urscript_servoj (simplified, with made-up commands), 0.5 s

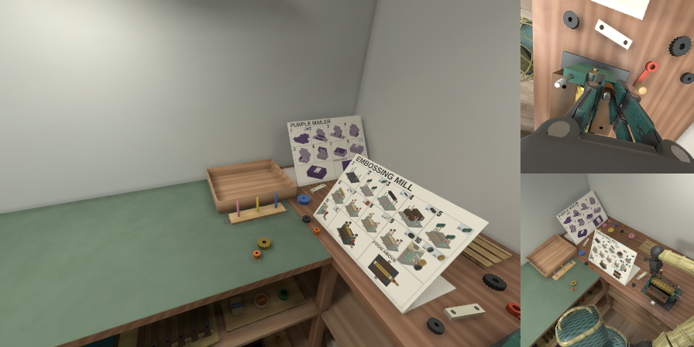R joints 132 55 50 115 110 78 -4, 656 -292 148, 0 1 -100, 80 -60 -1, 18. Torso joints 594. Base. Camera 127 49 597, 74 48 -47, 55 -84 0
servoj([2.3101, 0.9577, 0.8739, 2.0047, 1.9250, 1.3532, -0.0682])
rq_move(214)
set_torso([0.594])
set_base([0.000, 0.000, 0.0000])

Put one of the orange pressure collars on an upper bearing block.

servoj([2.2951, 0.9576, 0.8644, 2.0112, 1.9088, 1.3330, -0.0623])
rq_move(232)
set_base([0.000, 0.000, -0.0005])
